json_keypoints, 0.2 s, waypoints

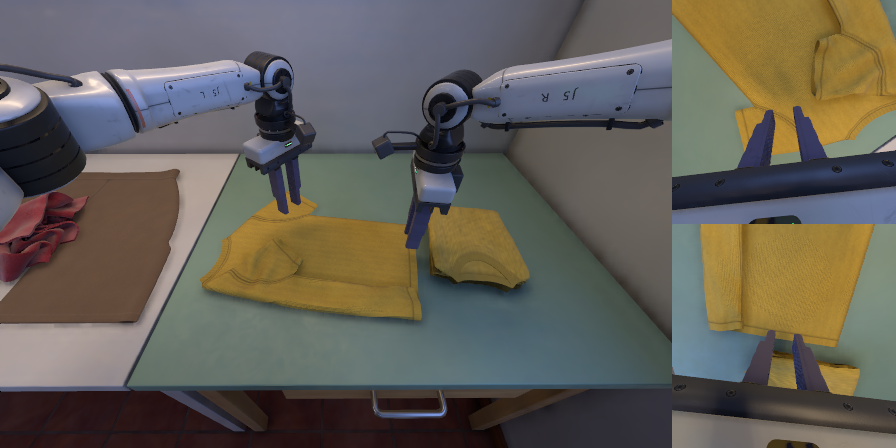R 507 -128 878, 0 0 -100, 100 -8 0, 26. L 593 133 879, 0 0 -100, -82 57 0, 28. Base. Head 3 45. Camera 148 5 1261, 71 4 -70, 5 -100 0
{"right": {"points": [507.0, -128.3, 998.3, 483.7, -126.4, 878.3, 530.0, -130.3, 878.3]}, "left": {"points": [593.5, 133.4, 998.6, 573.6, 147.2, 878.6, 613.3, 119.8, 878.5]}, "base": [0.0, 0.0, 0.000], "head": [0.053, 0.786]}

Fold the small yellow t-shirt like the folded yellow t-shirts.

{"right": {"points": [509.8, -128.7, 996.4, 485.9, -126.8, 876.6, 532.2, -130.7, 876.3]}, "left": {"points": [595.7, 133.5, 996.5, 575.8, 147.3, 876.5, 615.4, 119.9, 876.5]}, "base": [36.6, 0.0, -0.016], "head": [0.053, 0.788]}
